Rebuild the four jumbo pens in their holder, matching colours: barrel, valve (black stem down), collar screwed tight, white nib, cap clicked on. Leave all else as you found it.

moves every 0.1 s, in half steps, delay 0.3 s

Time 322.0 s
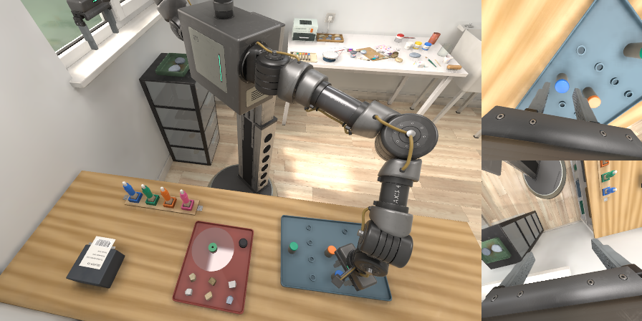C552 R382574445494600507477505403110e389501505 L578694288500600500468500595044e590587335

hold
L498516500
L498534500e479496475
L500544500e469496468
L502540500e473500473
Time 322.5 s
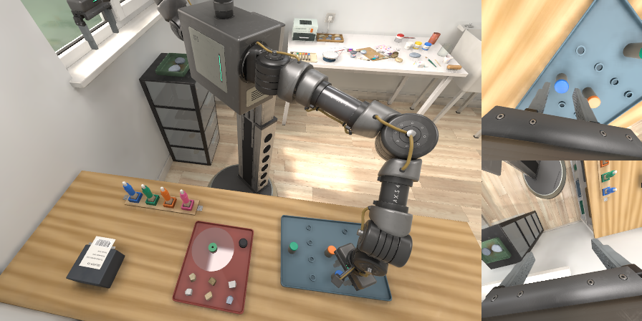C552 R382574445494600507477505403110e389501505 L578695288500600500468500595044e590587335

L500528500e482502484
L500516502e489500489
hold
hold
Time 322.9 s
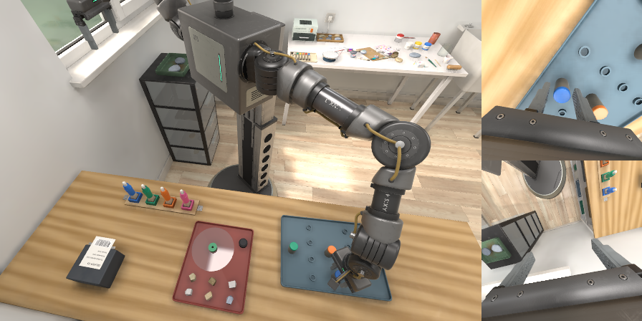C552 R382574445494600507477505403110e389501505 L578703287500600500468500595044e584586330

hold
L500500500500500500460
L500500500500500500460
L500500500500500500460
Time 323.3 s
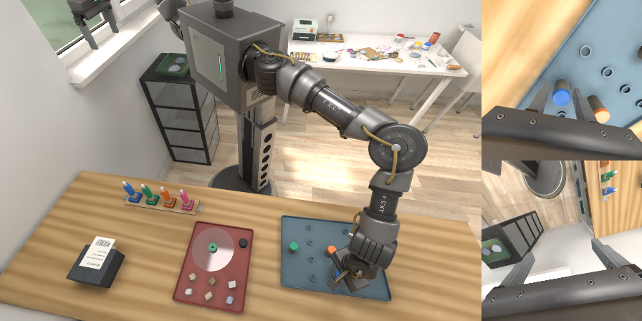C552 R382574445494600507477505403110e389501505 L578703288500600500468500595044e583586329

hold
L500498500500500500471
hold
hold
hold
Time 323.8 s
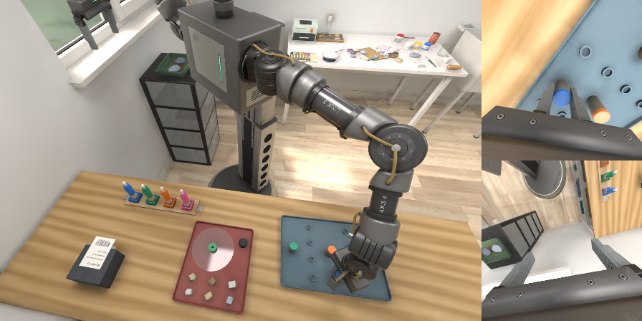C552 R382574445494600507477505403110e389501505 L578703287500600500468500595029e583586329

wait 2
L500478502
L500454502
L502426500
L496414502
L473422511
L445444522
